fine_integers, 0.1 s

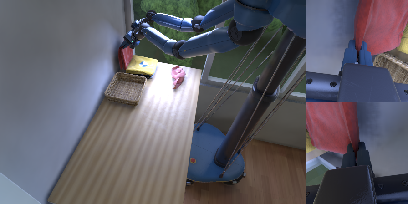R 813 -127 242, 65 28 -70, 68 19 71, 8. L 782 -6 242, 71 7 -70, -68 -18 -71, 8. Base. Camera 62 968 1036, 29 -59 -75, -88 -47 3
81344,-12677,24225,15243,20866,9355,771,78203,-602,24155,-19272,15618,-7365,836,0,0,0

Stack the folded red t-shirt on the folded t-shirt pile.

79376,-13134,23872,15223,20842,9386,434,76323,-1109,23806,-19269,15608,-7372,729,-1,-7,-3
